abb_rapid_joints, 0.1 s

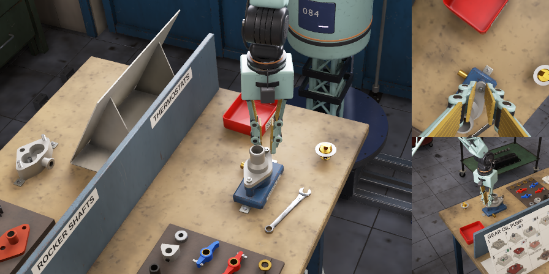R joints -8 44 104 -1 29 -16, 820 112 102, 7 0 -100, -43 90 -3, 20. Torso joints 165. Camera 1946 618 1296, -63 -38 -68, -44 89 -9
MoveAbsJ [-8.4,43.8,103.6,-1.5,28.6,-15.8], vmax, fine, tool0;
g_MoveTo 20.4;
Set_torso [164.5];

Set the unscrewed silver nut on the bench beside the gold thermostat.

MoveAbsJ [-8.3,43.8,103.4,-0.8,28.9,4.9], vmax, fine, tool0;
